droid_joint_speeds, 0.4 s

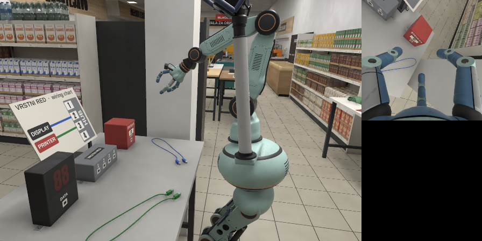R joints -3 -25 138 8 12 56, 400 28 372, 73 7 -68, 36 -88 30, 78, tips 0 -53 147, 38 22 147, -38 22 147. Torso joints 274. Base. Camera -285 1218 599, 42 -86 -29, -90 -44 2

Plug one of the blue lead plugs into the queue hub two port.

[-0.24, 0.23, 0.13, -0.32, -0.56, -0.32, 0.70, 0.000, 0.036, 0.000, -0.034, -0.018, 0.000, 0.034, -0.018, 0.000, 0.000, 0.000, 0.000, 0.000]
